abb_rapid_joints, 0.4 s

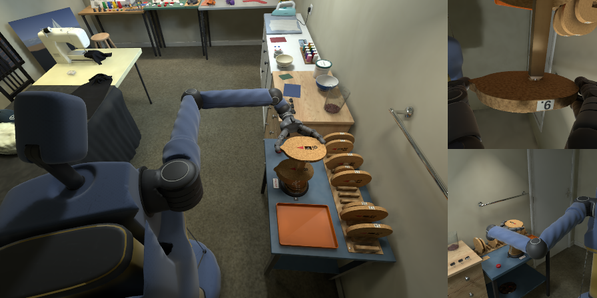R joints 81 5 92 100 50 75 -128, 263 -774 308, -100 8 -3, -9 -100 2, 152, tips 0 -107 166, 15 108 167, -15 100 170. Torso joints 618. Base. Camera -281 -339 1060, 63 -9 -77, -20 -98 -5
MoveAbsJ [80.7,4.5,92.4,100.0,49.5,74.7,-128.4], vmax, fine, tool0;
g_MoveTo 152.3;
Set_thumb [0.0,-107.0,166.2];
Set_index [15.2,107.5,167.1];
Set_middle [-15.2,99.7,170.5];
Set_torso [617.8];
Set_base [0.0,0.0,0.0];

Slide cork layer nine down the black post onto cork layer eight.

MoveAbsJ [80.9,4.7,93.7,99.7,49.5,74.5,-127.2], vmax, fine, tool0;
Set_thumb [0.0,-90.2,174.3];
Set_index [15.2,79.6,179.1];
Set_middle [-15.2,100.7,170.5];
Set_base [0.0,-0.1,0.0];
